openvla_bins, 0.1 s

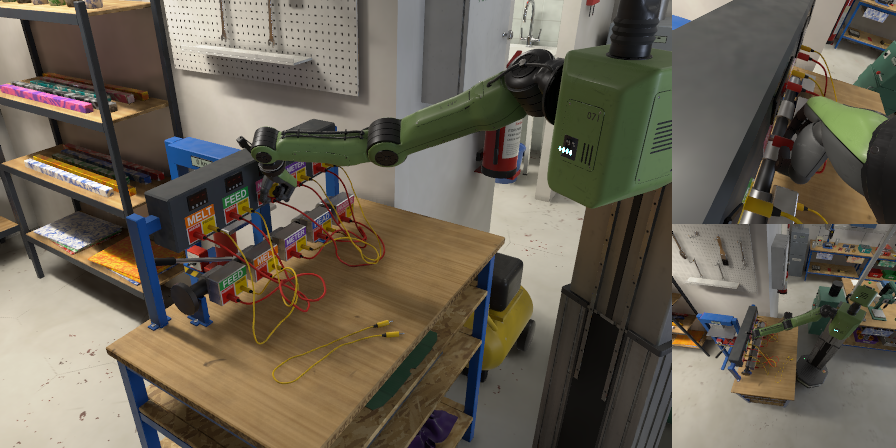R -175 -53 1483, -35 81 47, 63 -17 76, 2, tips 17 35 106, 18 58 108, 6 45 62, -10 43 56. Base. Camera 855, -3 -88 -47

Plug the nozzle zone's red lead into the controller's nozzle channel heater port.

127 128 128 128 128 128 0 128 128 128 128 128 128 128 128 128 128 128 128 128 128 128
